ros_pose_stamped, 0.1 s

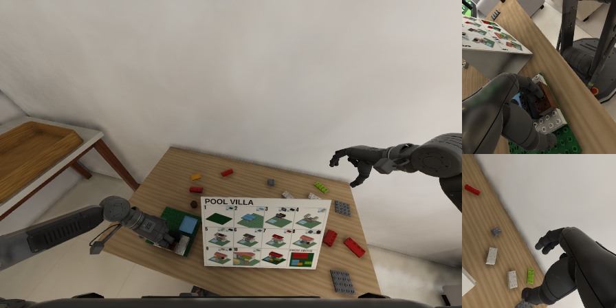R 367 -373 312, 1 0 -100, 97 26 1, 69, tips 15 5 125, 24 89 126, 6 89 125, -10 40 66, -22 39 59. L 233 281 63, 4 10 -99, 28 95 11, 64, tips 15 -5 124, 24 -84 125, 7 -85 124, -10 -40 66, -22 -39 59. Base. Head 0 47. Camera 67 -2 726, 68 0 -73, 0 -100 0
right_pose: {position: {x: 0.3674, y: -0.3733, z: 0.3122}, orientation: {x: 0.610, y: 0.793, z: 0.003, w: 0.002}}
right_gripper: {position: 0.0688}
right_thumb: {thumb_x: 0.0152, thumb_y: 0.0049, thumb_z: 0.1245}
right_index: {index_x: 0.0241, index_y: 0.0885, index_z: 0.1256}
right_middle: {middle_x: 0.0061, middle_y: 0.0887, middle_z: 0.1255}
right_ring: {ring_x: -0.0098, ring_y: 0.0403, ring_z: 0.0660}
right_little: {little_x: -0.0215, little_y: 0.0393, little_z: 0.0591}
left_pose: {position: {x: 0.2330, y: 0.2810, z: 0.0632}, orientation: {x: 0.141, y: 0.988, z: 0.055, w: 0.014}}
left_gripper: {position: 0.0639}
left_thumb: {thumb_x: 0.0153, thumb_y: -0.0053, thumb_z: 0.1244}
left_index: {index_x: 0.0239, index_y: -0.0838, index_z: 0.1251}
left_middle: {middle_x: 0.0069, middle_y: -0.0845, middle_z: 0.1239}
left_ring: {ring_x: -0.0100, ring_y: -0.0400, ring_z: 0.0657}
left_little: {little_x: -0.0216, little_y: -0.0390, little_z: 0.0595}
base: {forward: 0.0000, left: 0.0000, turn_left: 0.000}
head: {pan: 0.000, tilt: 0.820}

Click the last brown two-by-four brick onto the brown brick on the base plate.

right_pose: {position: {x: 0.3686, y: -0.3728, z: 0.3123}, orientation: {x: 0.610, y: 0.793, z: 0.003, w: 0.002}}
right_gripper: {position: 0.0685}
right_thumb: {thumb_x: 0.0153, thumb_y: 0.0054, thumb_z: 0.1245}
right_index: {index_x: 0.0242, index_y: 0.0883, index_z: 0.1256}
right_middle: {middle_x: 0.0061, middle_y: 0.0893, middle_z: 0.1255}
right_ring: {ring_x: -0.0099, ring_y: 0.0405, ring_z: 0.0656}
right_little: {little_x: -0.0216, little_y: 0.0394, little_z: 0.0586}
left_pose: {position: {x: 0.2323, y: 0.2850, z: 0.0542}, orientation: {x: 0.138, y: 0.987, z: 0.078, w: 0.016}}
left_gripper: {position: 0.0719}
left_thumb: {thumb_x: 0.0152, thumb_y: -0.0049, thumb_z: 0.1244}
left_index: {index_x: 0.0239, index_y: -0.0928, index_z: 0.1251}
left_middle: {middle_x: 0.0059, middle_y: -0.0925, middle_z: 0.1269}
left_ring: {ring_x: -0.0100, ring_y: -0.0399, ring_z: 0.0657}
left_little: {little_x: -0.0213, little_y: -0.0389, little_z: 0.0594}
base: {forward: 0.0001, left: -0.0001, turn_left: 0.000}
